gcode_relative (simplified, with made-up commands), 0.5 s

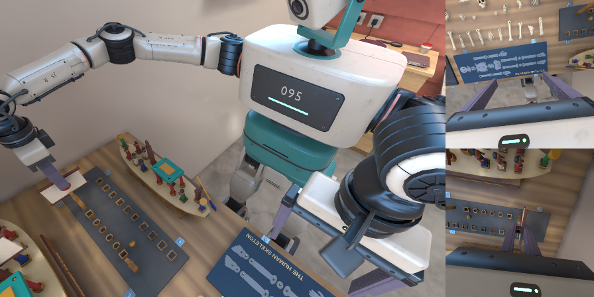R 577 -418 147, 0 0 -100, 0 -100 0, 21. L 371 190 266, 0 0 -100, 0 -100 0, 128. Base. Camera 560 134 644, -55 -42 -72, -63 78 3

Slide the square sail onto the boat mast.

T1 G91 G1 X-63.9 Y28.1 Z98.3 A-0.1 B-0.2 C0.0 S0.5
